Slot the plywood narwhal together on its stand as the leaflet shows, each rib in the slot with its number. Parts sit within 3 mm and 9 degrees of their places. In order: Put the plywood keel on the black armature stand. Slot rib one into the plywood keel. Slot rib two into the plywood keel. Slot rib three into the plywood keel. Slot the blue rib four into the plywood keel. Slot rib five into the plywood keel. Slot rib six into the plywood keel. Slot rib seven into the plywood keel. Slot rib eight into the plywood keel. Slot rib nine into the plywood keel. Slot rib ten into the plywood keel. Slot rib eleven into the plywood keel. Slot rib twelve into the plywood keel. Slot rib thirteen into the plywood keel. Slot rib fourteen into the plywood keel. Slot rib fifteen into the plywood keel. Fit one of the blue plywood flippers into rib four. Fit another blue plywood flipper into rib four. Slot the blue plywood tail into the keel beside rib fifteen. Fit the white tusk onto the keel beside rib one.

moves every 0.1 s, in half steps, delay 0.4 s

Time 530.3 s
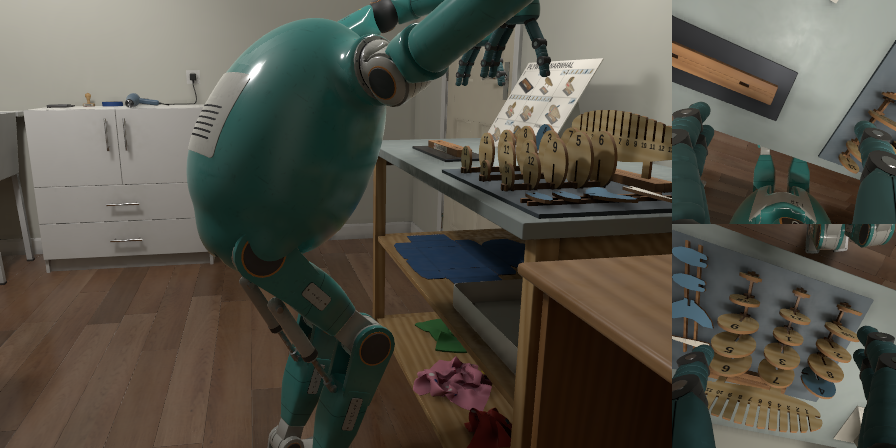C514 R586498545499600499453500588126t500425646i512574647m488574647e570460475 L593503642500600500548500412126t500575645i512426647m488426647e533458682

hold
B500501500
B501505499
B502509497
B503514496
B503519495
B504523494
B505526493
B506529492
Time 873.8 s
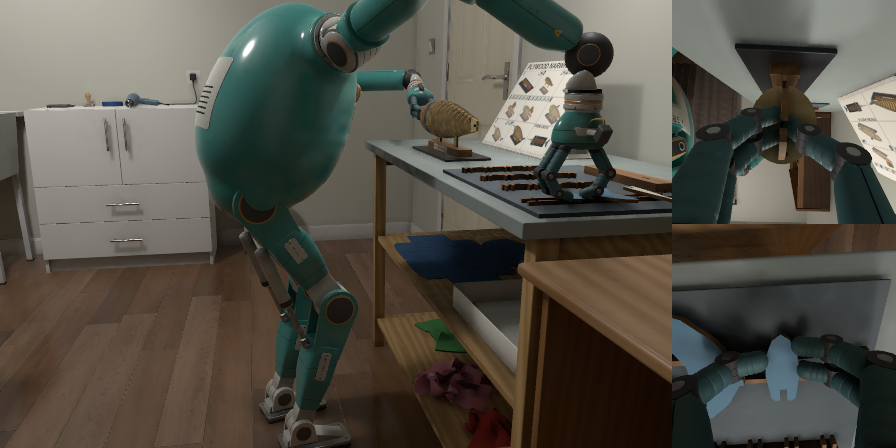C514 R596552490497600499401496486020t500478629i512514631m488518631e542454521 L574529725513546412599499514000t500508645i512491646m488491646e492502774

R498440528498464501500t500508496i500492496m500494498
R497424550498444501500
R498438578500436500500
R496462600501434502500t500509495i500491495m500493497e465468503
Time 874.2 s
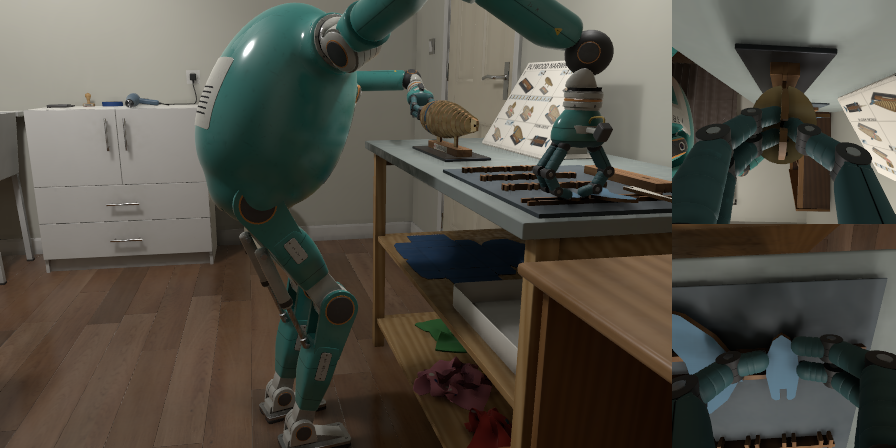C514 R596551491496600500401496484020t500479630i512514631m488518630e542454521 L574529725513546412599499514000t500508645i512491646m488491646e492502774

R496476610501434502500
R496478610501436502500t500511494
R494478611501436502500
R494478611501436502500t500512494i500490495m500492497
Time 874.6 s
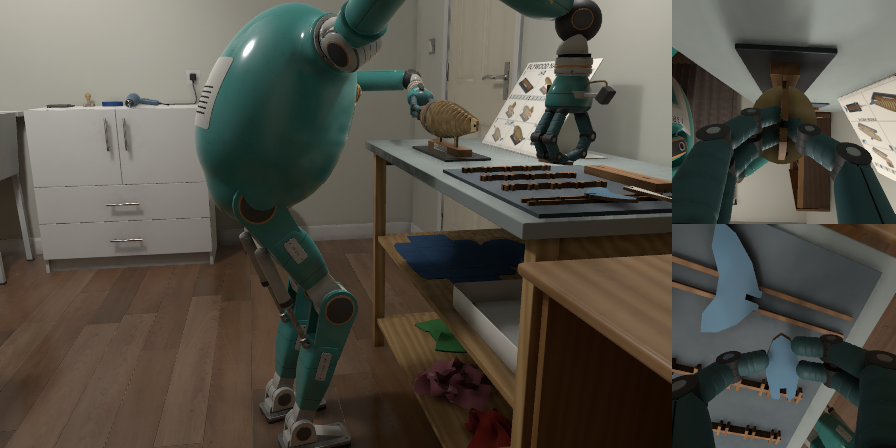C514 R595537504496600498416495446020t500479630i512514631m488517631e535444522 L574529725513546412599499514000t500508645i512491646m488491646e492502774

R496480610501436502500
R495480608501436502500t500513493i500489494m500491496
R494480611501436502500
R494478611501436502500
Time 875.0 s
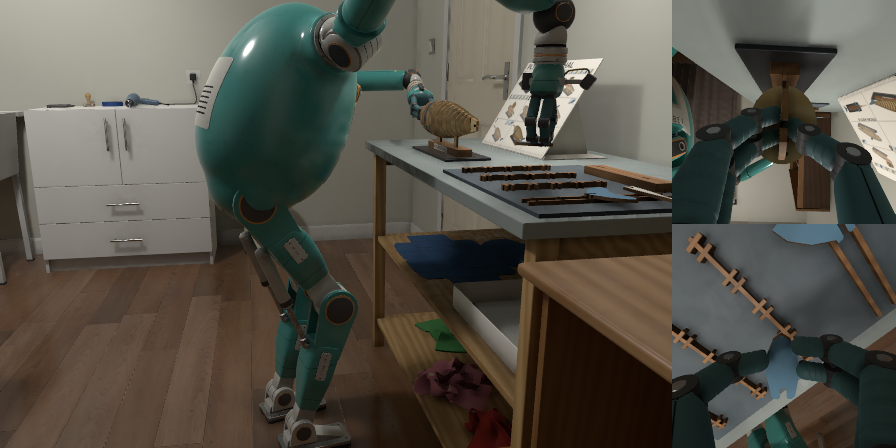C514 R595532528497600496452495413019t500479630i512514631m488517631e530440523 L574529725513546412599499514000t500508645i512491646m488491646e492501774

R496478610501436502500
R496480610501436502500
R494480611501436502500
R494480611501436502500
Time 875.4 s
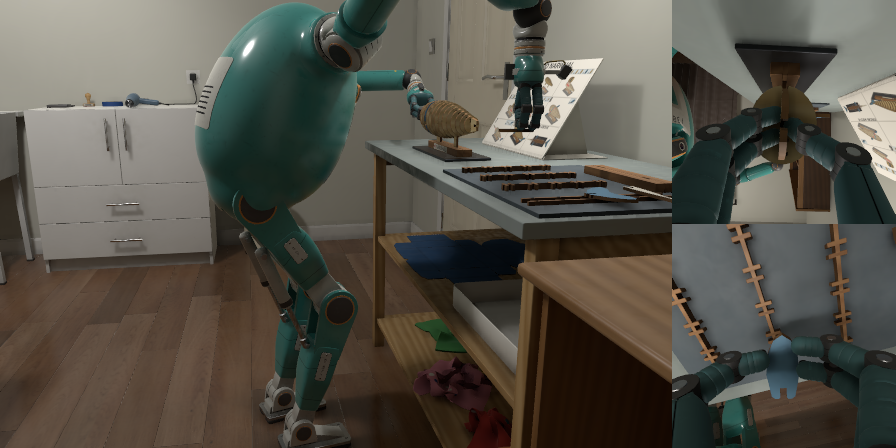C514 R593527555498600495505495400019t500479630i512514631m488518631e534442523 L574529725513546412599499514000t500508645i512491646m488491646e492501774

R496480610501436502500
R495480608501436502500e592574537
R490480609501436502500
R486480609501434502500
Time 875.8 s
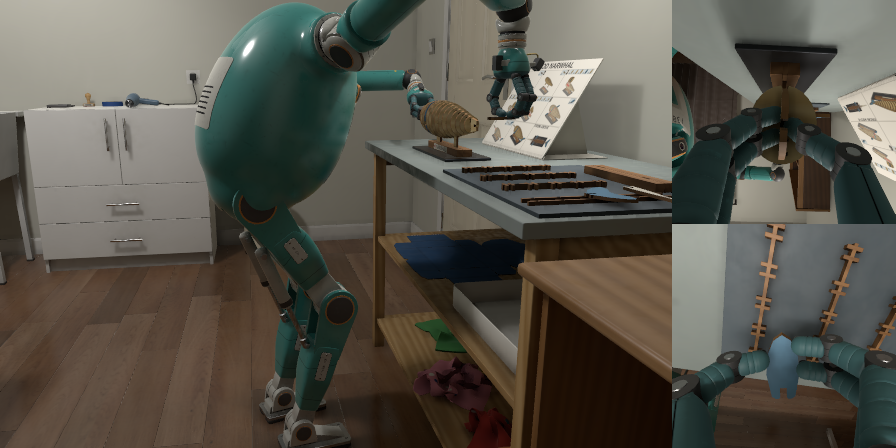C514 R593523576500600494546495411019t500479630i512514631m488518631e543450523 L574529725513546412599499514000t500508645i512491646m488491646e492501774

R480484609501434502500
R473486606500434500500
R462488604501432502500e563514590
R453490601501432502500e550488589
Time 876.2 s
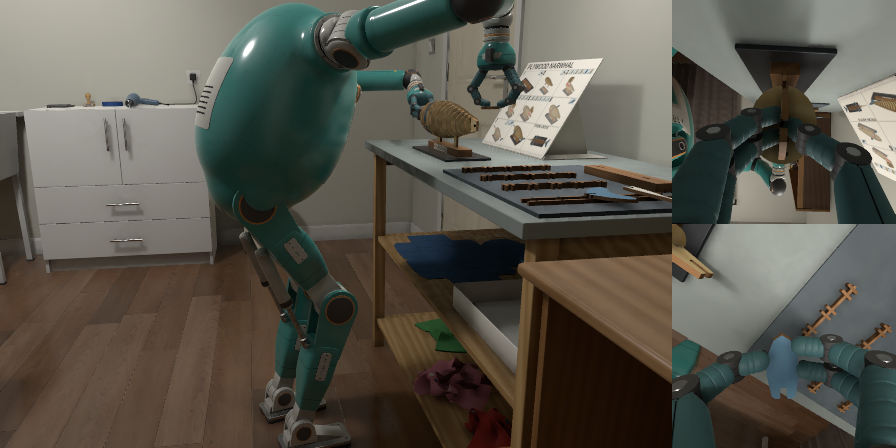C514 R591518603501600495586496449019t500479630i512514631m488518631e567469535 L574529725513546412599499514000t500508645i512491646m488491646e492502774

R445492597501432502500e543486590
R440494594501434502500e537486594
R433498588501434502500e530484595
R429500586503436500500e523492600
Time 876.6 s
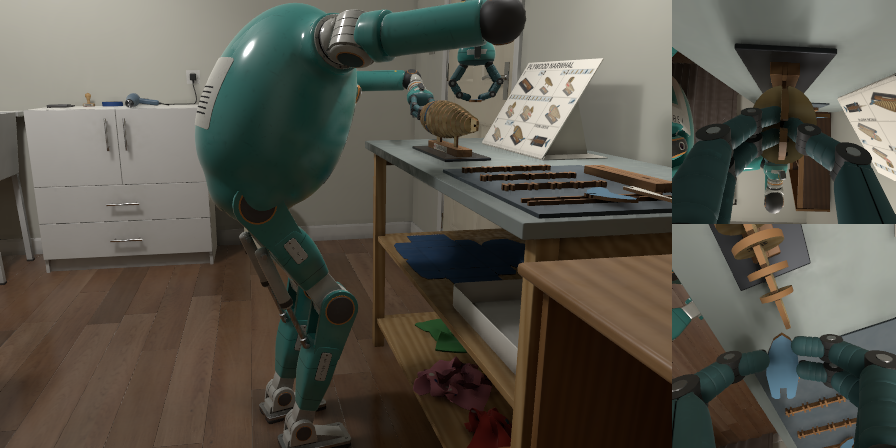C514 R585515623503600496600497491019t500479630i512514631m488518631e579474550 L574529725513546412599499514000t500508645i512491646m488491646e492502774

R428502585501436502500e518500606
R429504586501436502500e509486607
R436512589501434502500e502488605
R443520591501432502500
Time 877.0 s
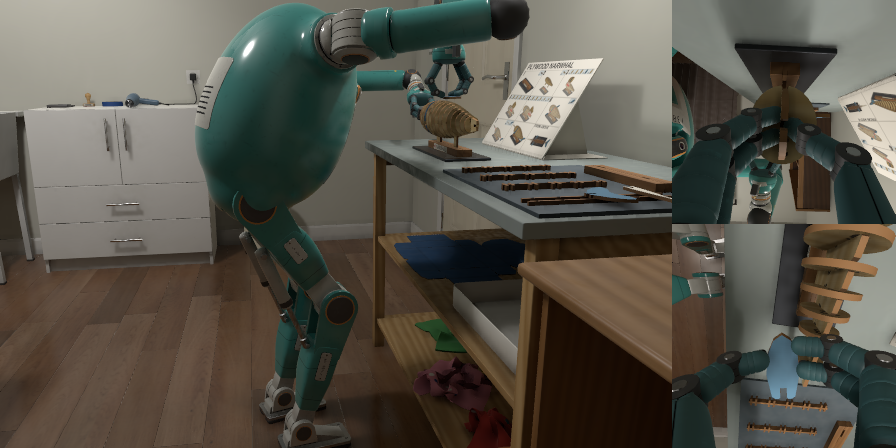C514 R569514645504600499589498546019t500479630i512514631m488518631e589470576 L574529725513546412599499514000t500508645i512491646m488491646e492502774

R454532593501432502500
R465542595503432500500t500513492i500488493m500491497
R475552595503432500500
R486558592503434500500
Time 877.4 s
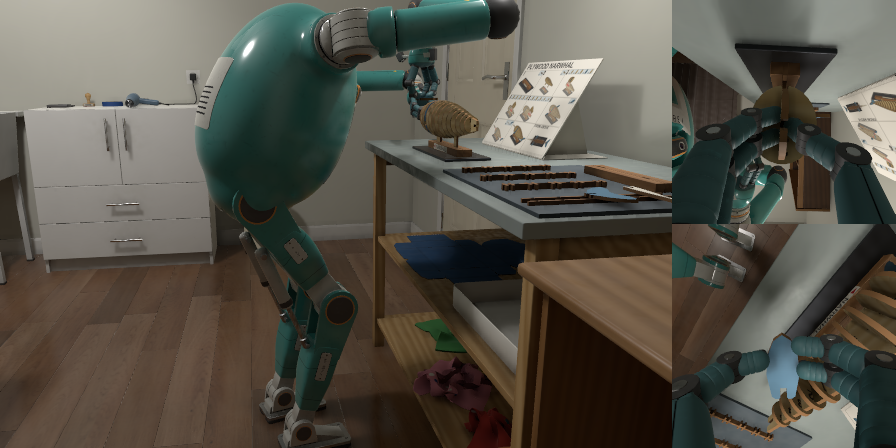C514 R555517665503600500556499583019t500479630i512514631m488518631e590469600 L574529725513546412599499514000t500508645i512491646m488491646e492502774

R495556581501442502500
R503550569501450502500
R515534544503470500500
R521518519
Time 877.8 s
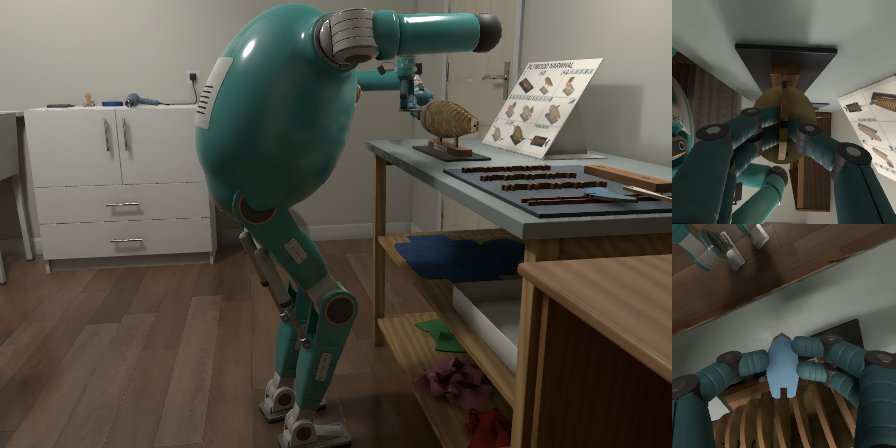C514 R549526683502600501514498599019t500479630i512514631m488518631e587475616 L574529725513546412599499514000t500508645i512491646m488491646e492502774

R518506504
R508502501
hold
hold
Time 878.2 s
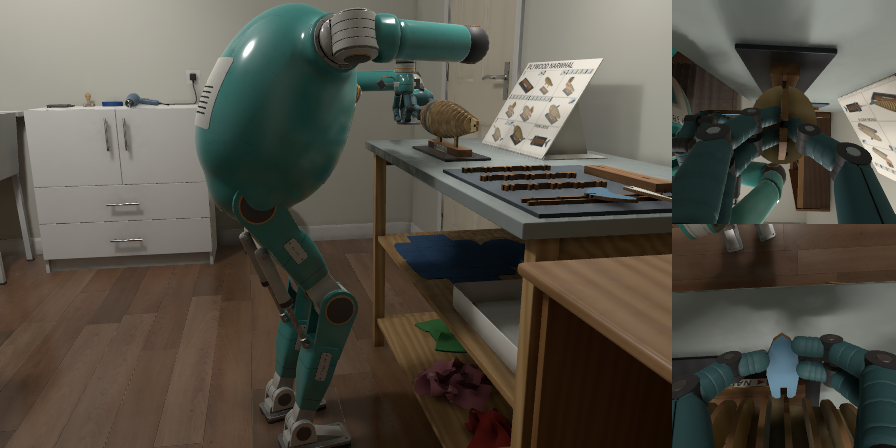C514 R551536696500600502484498599019t500479630i512514631m488518631e582482626 L574529725513546412599499514000t500508645i512491646m488491646e492502774

R502496499499498496500
R506494501500496493500
R508496501
R511498502500500497500
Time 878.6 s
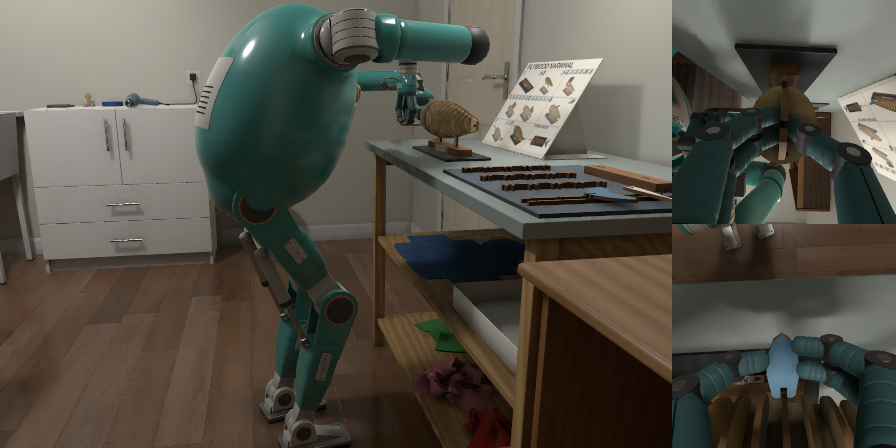C514 R552536696500600503485497599019t500479630i512514631m488518631e583482626 L574529725513546412599499514000t500508645i512491646m488491646e492502774

R517500503
R521500502
R521500502
R521500502
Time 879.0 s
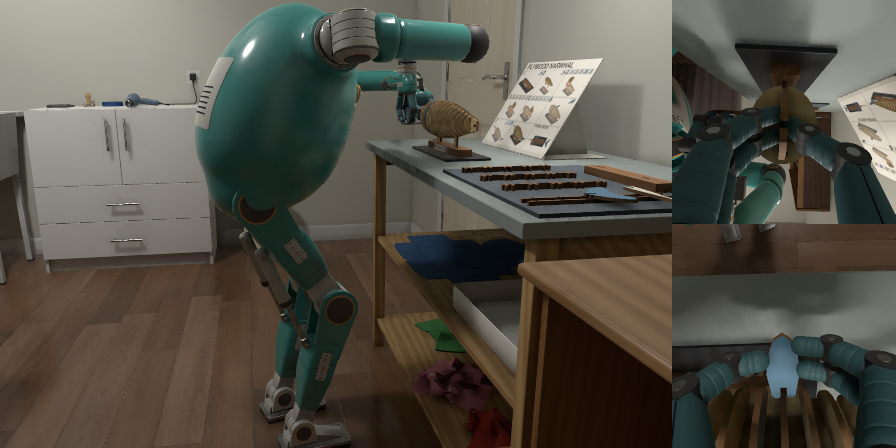C514 R554535696504600503483498599019t500479630i512514631m488518631e583481626 L574529725513546412599499514000t500508645i512491646m488491646e492502774

R517502503
R514502502
hold
hold
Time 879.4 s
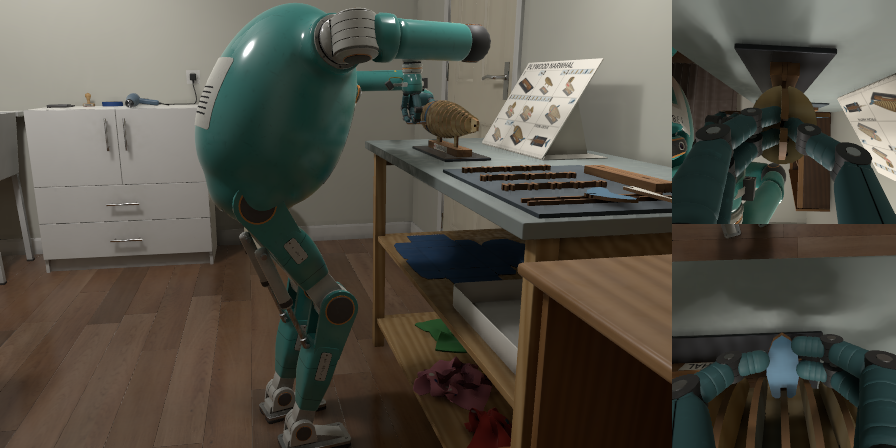C514 R558535696504600503483498599019t500479630i512514631m488518631e583481625 L574529725513546412599499514000t500508645i512491646m488491646e492502774

R503500500
hold
R500500500t500510494i500491495m500493497
Rt500504498i500497498m500498499
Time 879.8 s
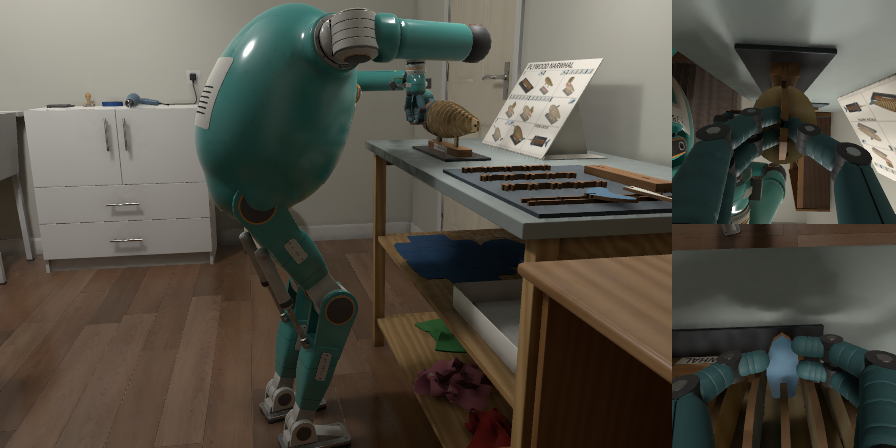C514 R560535697504600503483498599019t500479630i512514631m488518631e583481625 L574529725513546412599499514000t500508645i512491646m488491646e492502774

Rt500499500i500501500m500501500
Rt500498500i500502500m500502500
Rt500496500i500504500m500504500
Ri500504500m500503500
Rt500500499i500505500m500501500
Ri500503499m500500499
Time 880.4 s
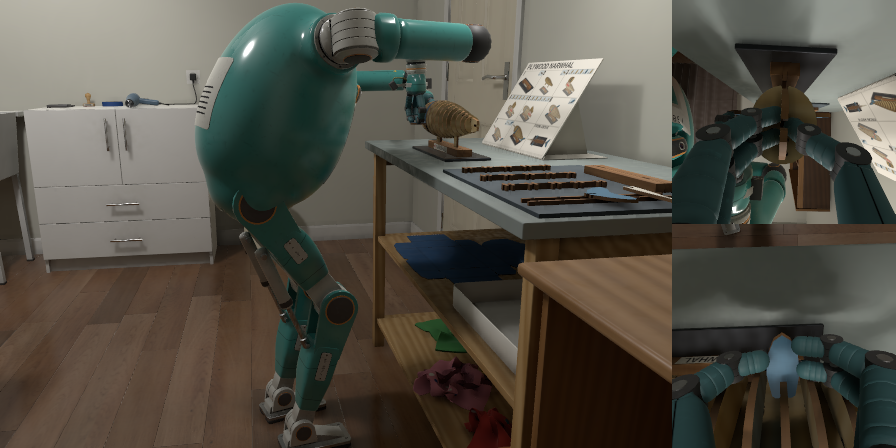C514 R560535697504600503483498599020t500479630i512514632m488518631e583481625 L574529725513546412599499514000t500508645i512491646m488491646e492502774

R497500500t500502500m500499499
R489500498t500502500e498492501
R478500497i500499500
R470500497t500503499i500498499m500498499
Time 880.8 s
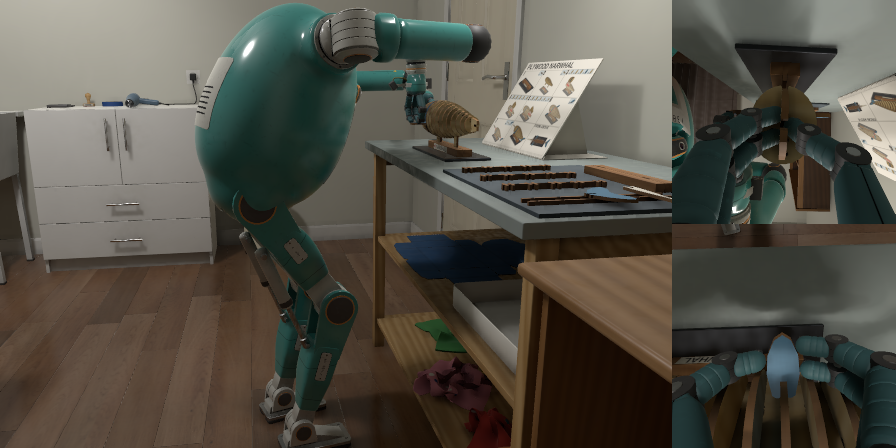C514 R560535697504600503483498599026t500476630i512518632m488521631e583481625 L574529725513546412599499514000t500508645i512491646m488491646e492502774

R470504497t500503500i500497500m500497500
R478510501501502504500t500505500i500495500m500495500
R488516504500504507500
R495512504t500503500i500495500m500495500
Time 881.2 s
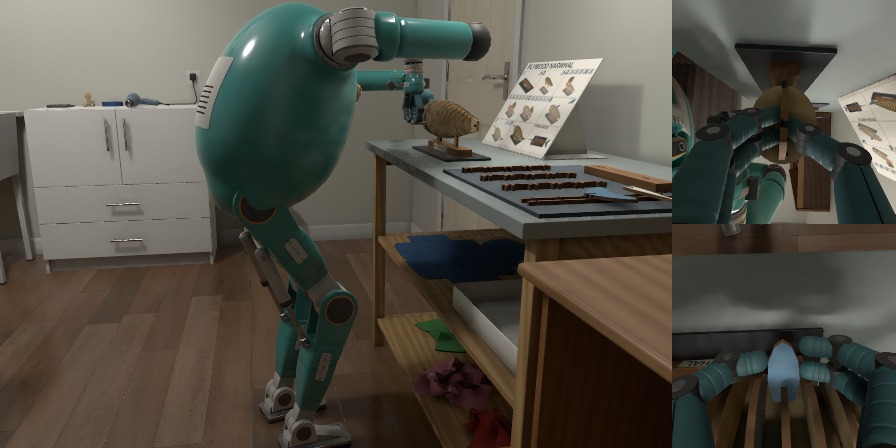C514 R557535696504600503483498599024t500479629i512520631m488520631e583480626 L574529725513546412599499514000t500508645i512491646m488491646e492501773

R498504501t500503500i500496500m500495500
Rt500503500
Rt500501500i500499500m500500501
Rt500502499i500497499m500498499
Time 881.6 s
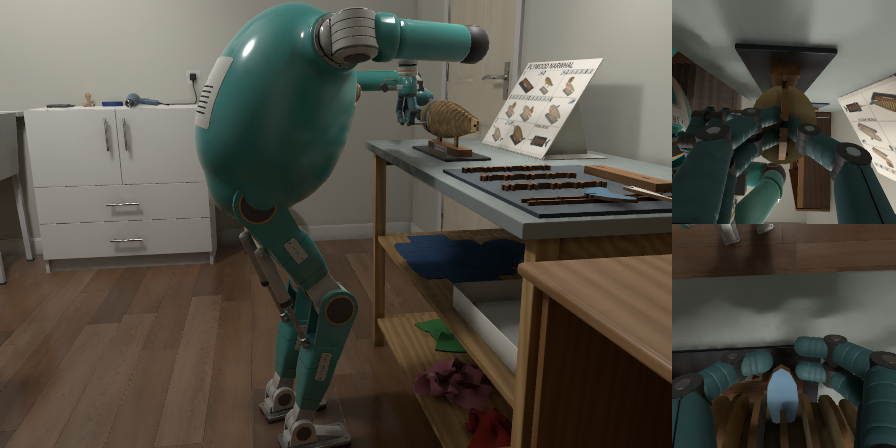C514 R553538697501600503485497599015t500483629i512515631m488516630e582482626 L574529725513546412599499514000t500508645i512491646m488491646e492501774

Rt500502500i500499500m500499500
R503500500t500501499i500498499m500498499
R508500501t500501500i500501500m500500501
R514498502
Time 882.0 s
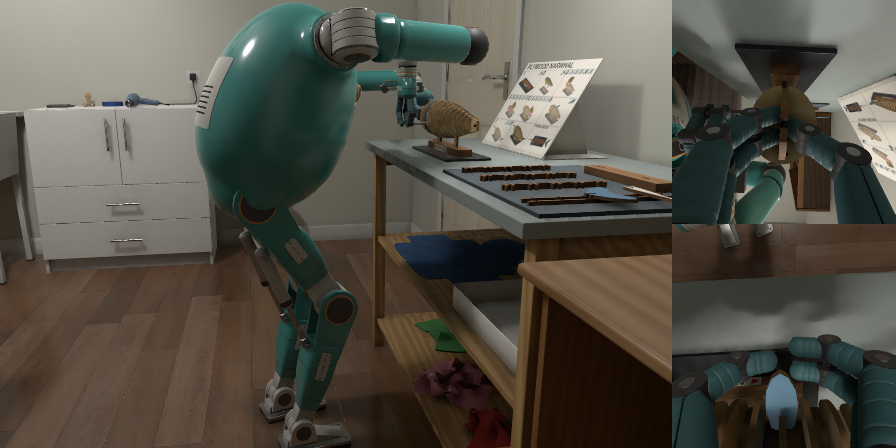C514 R553538697501600503485497599008t500487629i512511630m488512630e582482626 L574529725513546412599499514000t500508645i512491646m488491646e492501774

R517498503t500500501
R518498501
R518498501m500500499
R517500503t500501500m500499499
R511500502
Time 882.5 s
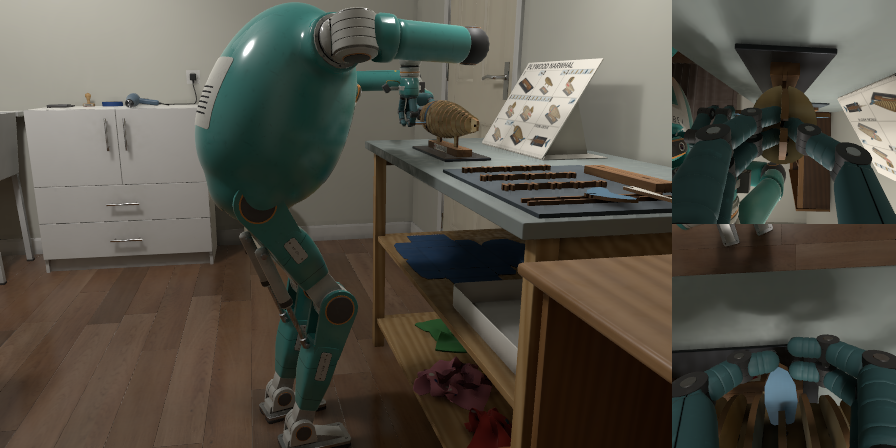C514 R555538697501600503485497599007t500487629i512511630m488512631e582482626 L574529725513546412599499514000t500508645i512491646m488491646e492501774

Rm500498499
R502500499
R496500498m500498498
R493500498t500502499
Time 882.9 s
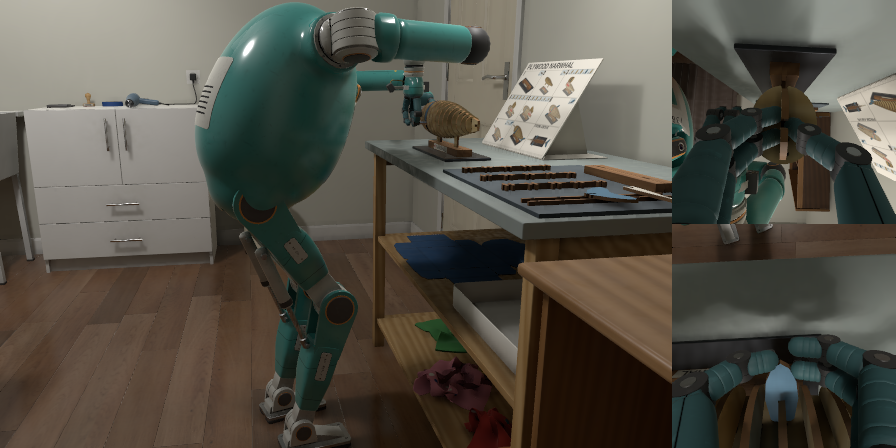C514 R558537697501600503485497599009t500487630i512512630m488513631e583482625 L574529725513546412599499514000t500509645i512492646m488492646e492501773

R490500500m500497498
R487500499
R489500498
Rt500499500m500500501
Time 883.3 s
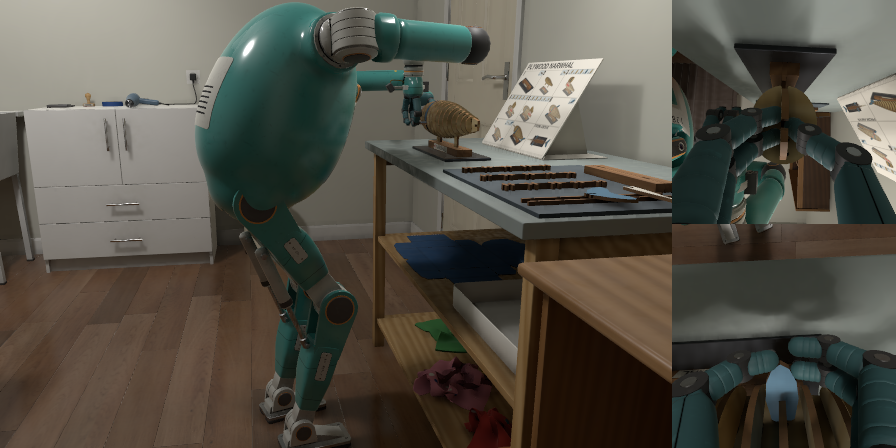C514 R557537697501600503485497599008t500487630i512512630m488512631e583482625 L574529725513546412599499514000t500509645i512492646m488492646e492501773

R497500500m500501501
hold
hold
R494484492500498500500
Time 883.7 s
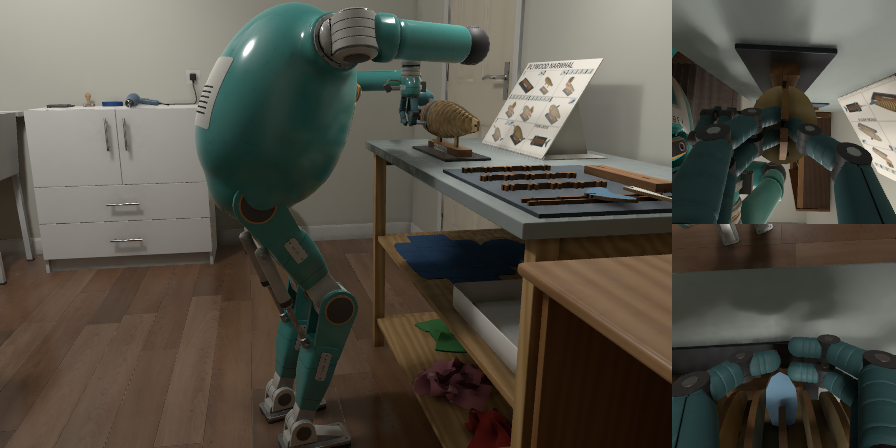C514 R555537697501600503485497599005t500488629i512512630m488510629e583482626 L574529725513546412599499514000t500509645i512492646m488492646e492501774

R490464483500496500500
R492440461500492500500
R496426441500488500500
R497428421500488500500e523458436
R497440408498488501500e523464426
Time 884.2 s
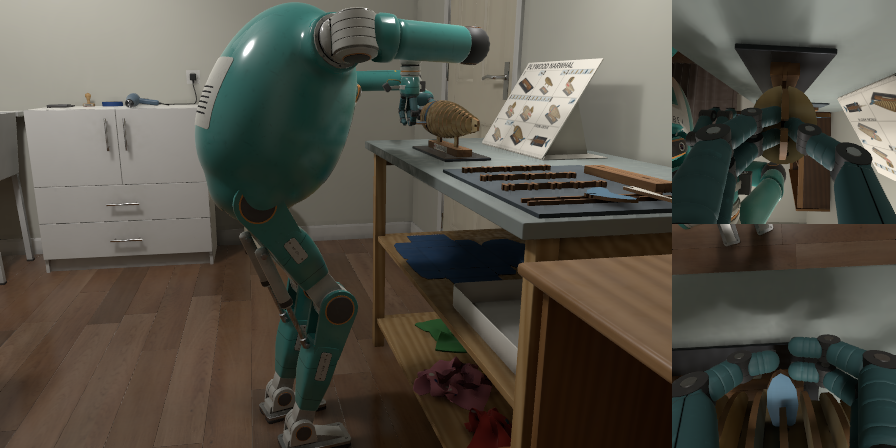C514 R554535696501600503484497599007t500487629i512512630m488511630e583480625 L574529725513546412599499514000t500509645i512492646m488492646e492501774

R504450400498486501500e520474416
R514458401498484501500e518482405
R533470402498486501500
R548482403498486501500
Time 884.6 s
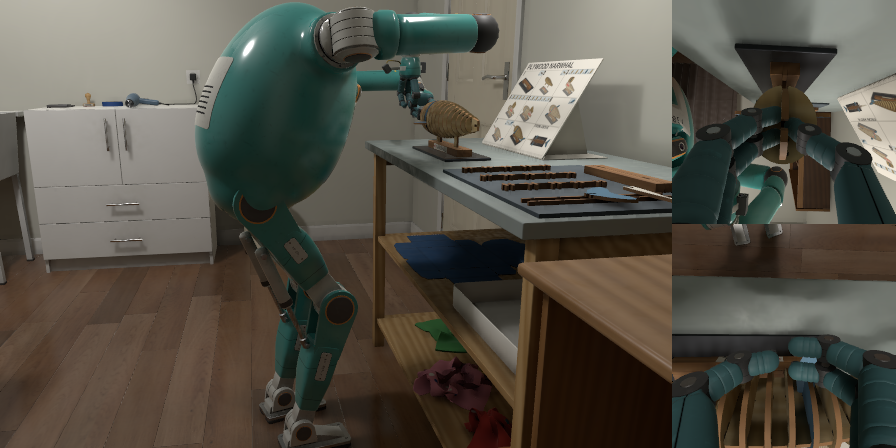C514 R553522684501600504477497597007t500487629i512512630m488511630e586474616 L574529725513546412599499514000t500509645i512492646m488492646e492501774

R562492408498486501500
R571498414498486501500
R575502416500486500500
R575502416499488498500
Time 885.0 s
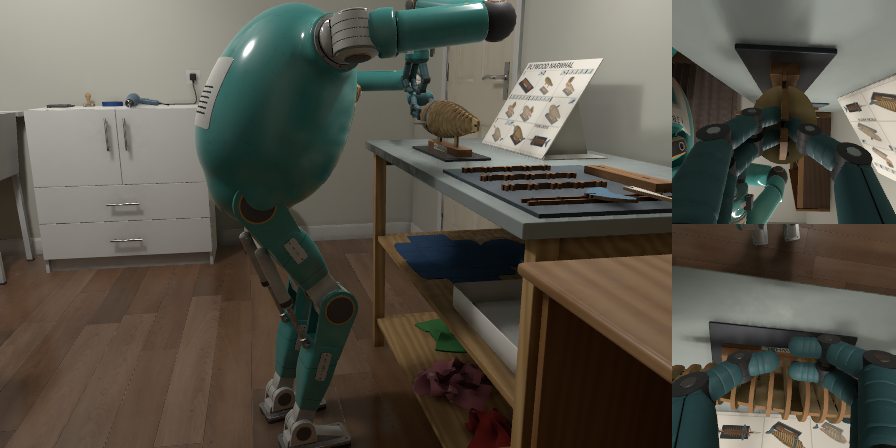C514 R558512660500600504466497594007t500487629i512512630m488511630e590470589 L574529725513546412599499514000t500509645i512492646m488492646e492502774

R571504414499488498500
R564506411499486498500e458490405
R559508408499486498500
R554512404500486500500t500496500i500504500m500505500
